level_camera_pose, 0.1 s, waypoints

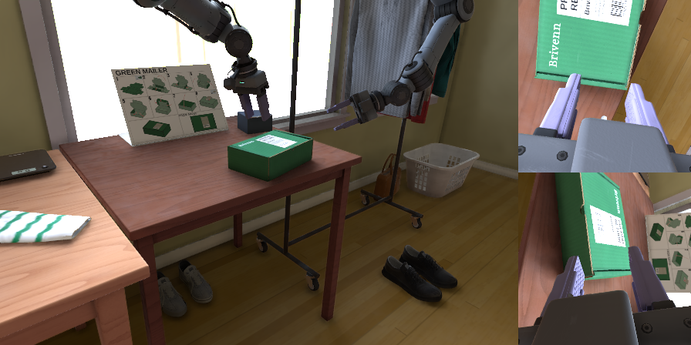R 243 274 1098, -92 38 -11, -40 -86 31, 50. L -2 238 1000, 25 95 19, 77 -7 -63, 50. Base. Camera 429, 1 39 92, 100 -1 0
R561569525408538489460414531050 L499560500525595519577493437050 B500500500

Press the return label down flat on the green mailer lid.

done
